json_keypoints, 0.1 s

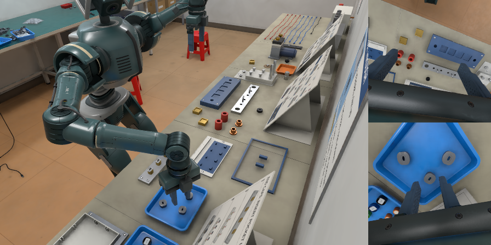R 513 -400 63, 0 0 -100, 58 81 0, 35. L 344 172 322, 0 0 -100, 0 100 0, 110. Base. Camera 740 -846 725, -33 73 -60, 92 40 -3
{"right": {"points": [513.2, -399.9, 183.2, 496.9, -422.1, 63.3, 528.7, -377.7, 63.2]}, "left": {"points": [344.5, 172.2, 441.6, 344.3, 237.1, 321.6, 344.6, 107.1, 321.7]}, "base": [0.0, 0.0, 0.000]}

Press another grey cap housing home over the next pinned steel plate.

{"right": {"points": [515.3, -402.0, 185.6, 505.3, -427.7, 65.7, 524.6, -376.6, 65.6]}, "left": {"points": [344.3, 172.0, 441.8, 344.2, 236.9, 321.7, 344.4, 106.9, 321.8]}}
